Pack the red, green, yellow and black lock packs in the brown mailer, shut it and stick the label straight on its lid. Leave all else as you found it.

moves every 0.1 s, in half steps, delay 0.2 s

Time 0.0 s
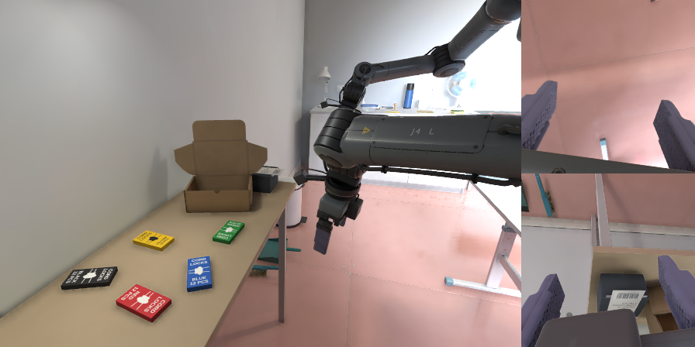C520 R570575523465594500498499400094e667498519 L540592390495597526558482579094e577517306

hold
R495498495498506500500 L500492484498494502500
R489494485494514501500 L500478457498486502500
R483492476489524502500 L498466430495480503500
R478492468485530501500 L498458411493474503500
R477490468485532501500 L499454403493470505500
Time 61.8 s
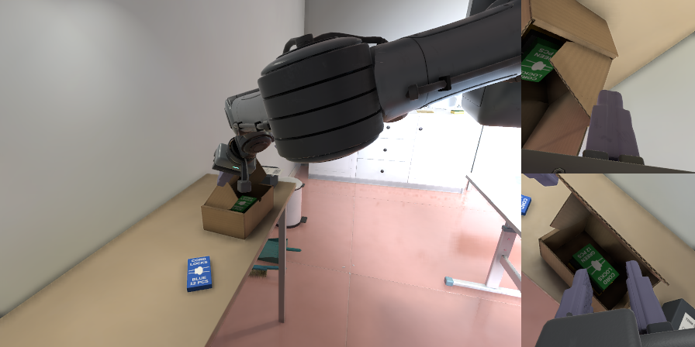C520 R509554456421560490455454577036e618535513 L472573426459574554409462484000e514507316

R467490472514468501500 L479536510485532505500
R465494472514468501500 L476540513487532505500
R463498473514468501500 L478546517488532506500
R463504471514468503500 L481546522488532506500
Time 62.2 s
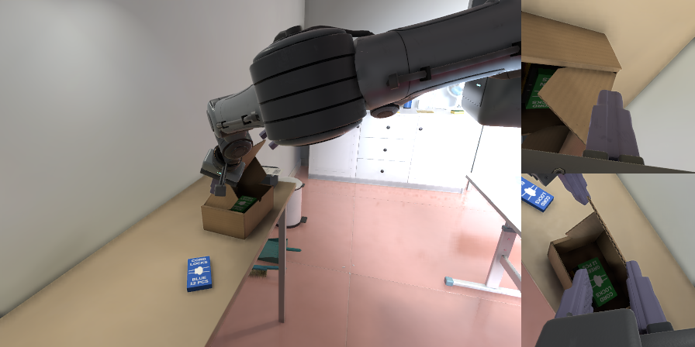C520 R502551450425562478439446557036e609531511 L467580428470579553410458511000e512505323

R467508476512472503500 L484540523490528506500
R473508482508478502500 L489532520493522505500
R486504489504488501500 L495518511495512503500
hold
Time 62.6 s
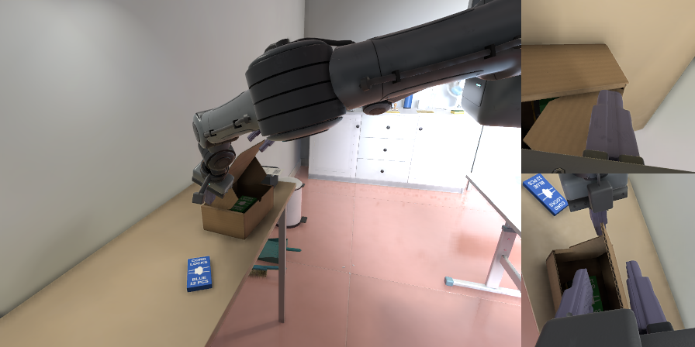C520 R494552445430564467429440537036e602528508 L463590432479582553417456534000e511507334

L500500500500500500500
hold
hold
R489510495500498500500 L507512504500498500500
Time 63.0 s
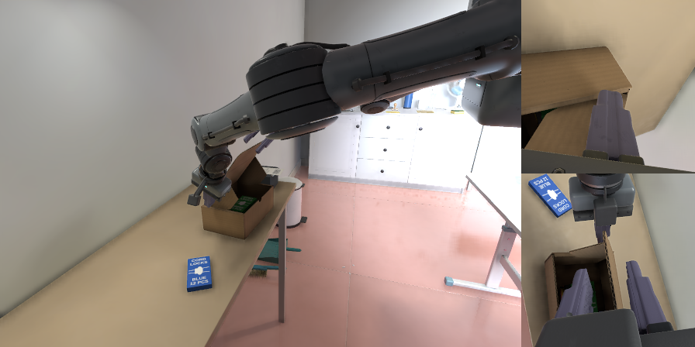C520 R493553444431564466428440534036e601527508 L462591433480583552419456538000e511507335

R480520489500498500484 L513524505500494500500
R476524486500498500500 L511526505
R474524488500498500464 L506522501500498500500
R474524488500496500500 L502520498500498500500
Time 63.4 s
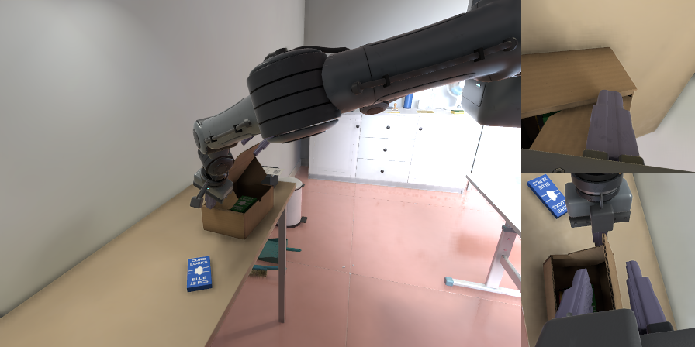C520 R490555442431564465427440533036e599528505 L464595434479583552418456536000e512510336

R478520489 L501520496
R487512493 L502518498
R496512499502500500500 L503524497
R500514498504500509500 L503524497
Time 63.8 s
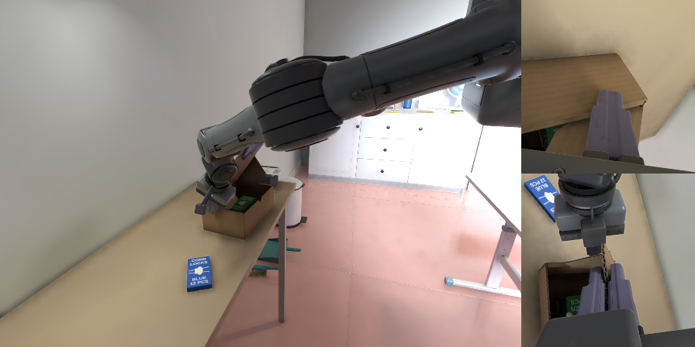C520 R485559440432564464427440531006e597529502 L464598434478582552417456535000e512511336

R505516497506500518500
R507520495511500525500e536524514
R508522494514500530500
R509522496513498532500
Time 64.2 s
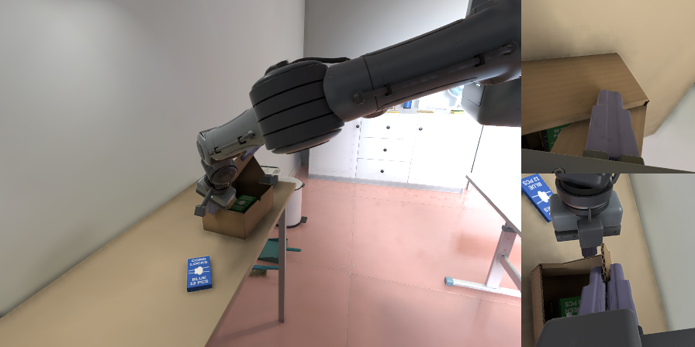C520 R486560439426558467433431529006e602532504 L464598434478582554417456534000e512512336

R509522496513498534500
R507522495513500534500
R505522495513500534500
R505522497513500534500
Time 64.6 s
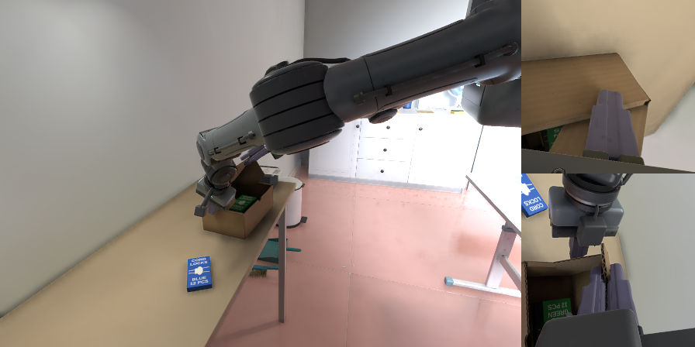C520 R488563439414542472452415520006e610538506 L464598434478582554417456534000e512512335

R505522497513500534500
R502522498513500534500
R500522498513500534500
R500520498515500534500
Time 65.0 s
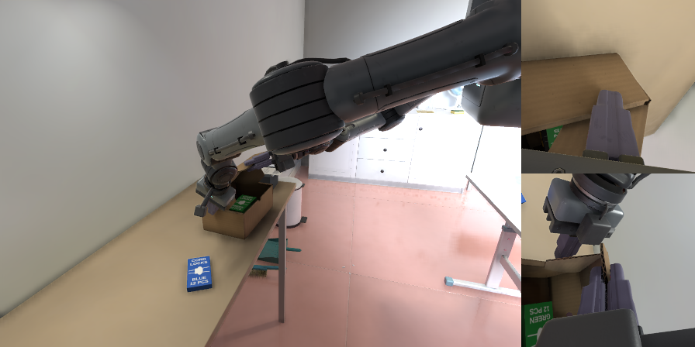C520 R489567438406521475475404510006e615545503 L464598434478582554417455534000e512512335

R500520498515500534500
R498520500513500534500
R498520500513500534500
R498518500513500532500
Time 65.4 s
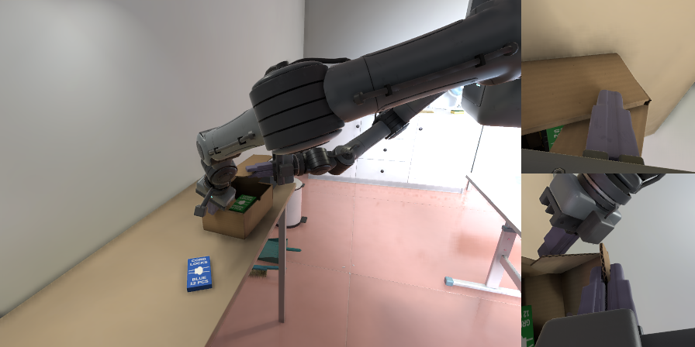C520 R490571438403499476501400499006e616550496 L464598434478582554417455534000e512512336

R498516498513500532500
R498514498512500527500
R498512498509502523540
R500508498503502513540 L505524497
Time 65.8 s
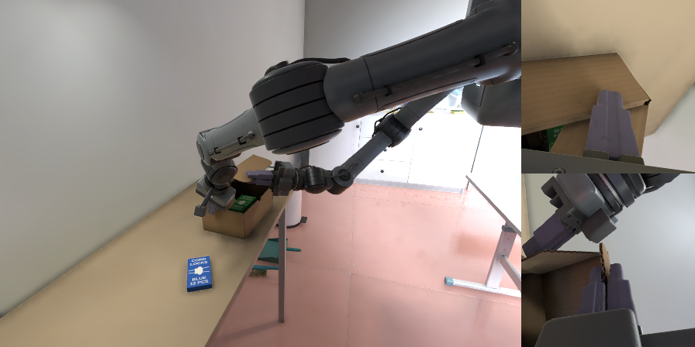C520 R490574438406478474526404489006e613555487 L464598434478582554417455534000e512512336

R501504496501500504540
R500502498500500500540
R500500498498500500540
R500500498498500500540
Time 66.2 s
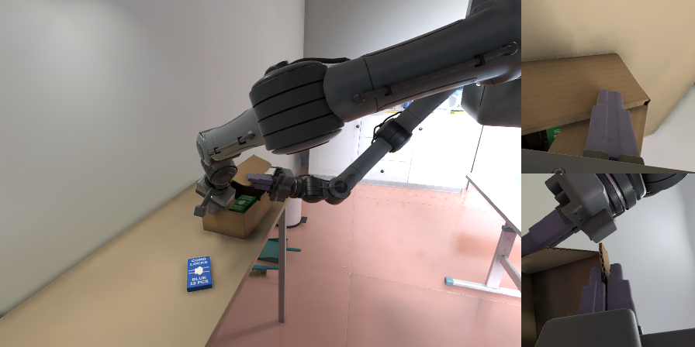C520 R489575438408471474534407485017e612556484 L464598434478582554417455534000e512512336

R500502498500500500529
R502502498
hold
hold
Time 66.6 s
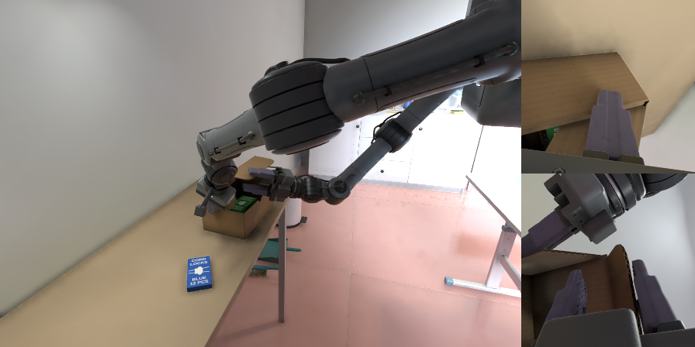C520 R489575438408471474534407486059e612556483 L464598434478581554417455534000e512512336

R504500499498500498500
R513494495496500491500
R525488491493500484500e517486541
R535480490491500477500
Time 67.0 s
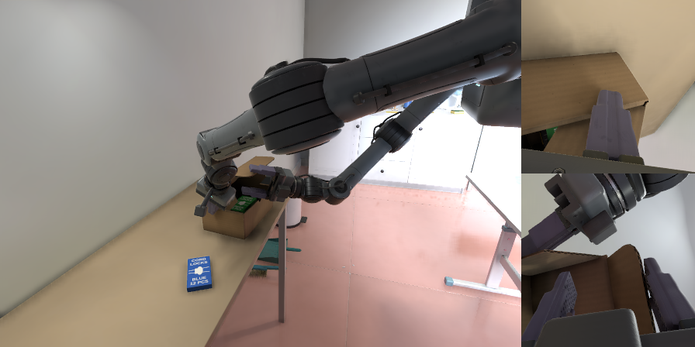C520 R490575437408472474532406487068e613556485 L464598434478581554417455534000e512512336

R540474485490500473500
R538468484488500471500
R532466487488500471500
R523462491488500471500
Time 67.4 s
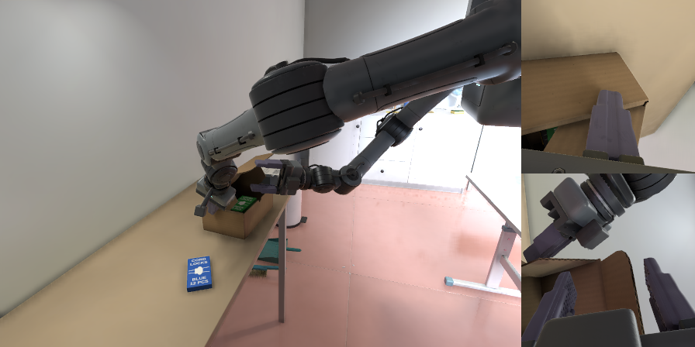C520 R497570434404487476515401494068e620552497 L464598434478581554417455534000e512512336

R518462494488500473500
R513466495489500477500
R509474496492498482500
R506486499496498489500
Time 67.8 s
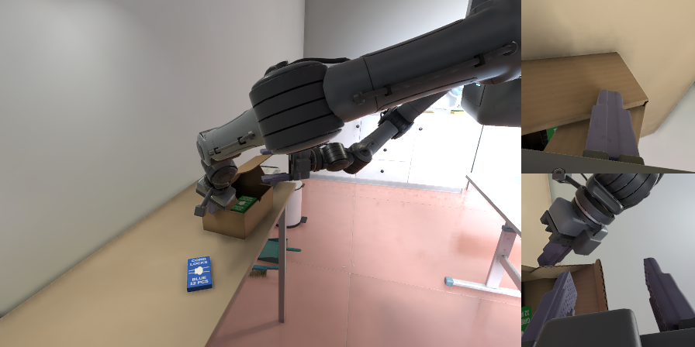C520 R502561433403506477493400503068e622547503 L464598434478581554417455534000e512512336

hold
hold
hold
hold
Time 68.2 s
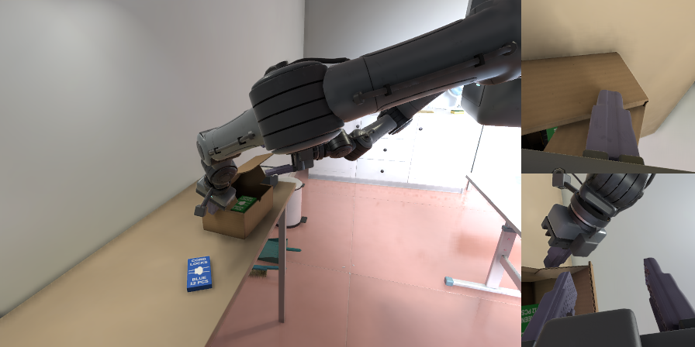C520 R502559432404512476486401505068e622546505 L464598434478581554417455534000e512512336

hold
R502502498
hold
R504502499
hold
R502502500
R500500502498500498500
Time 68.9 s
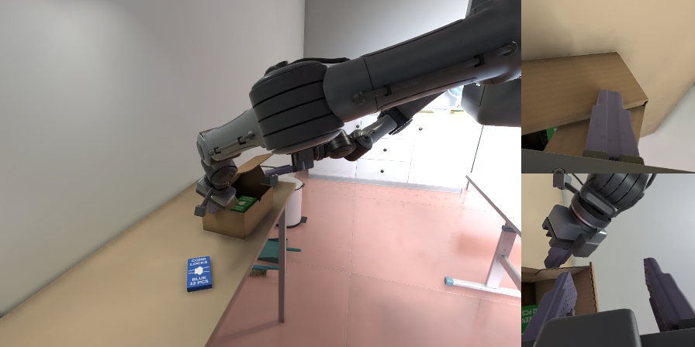C520 R503559432404512475487401505068e622546505 L464598434478581554417455534000e512512336

R491488504496500491500
R481474510492500482500
R470464514489500475500
R463462516488498471500e456452521
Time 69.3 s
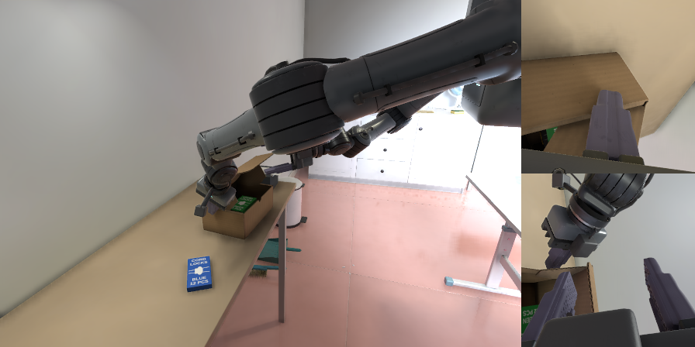C520 R500556433405518475480403509068e620543507 L464598434478581554417455534000e512512336

R454476520487498468500
R449498525487500466500
R454512520488500471500
R466518515491500475500
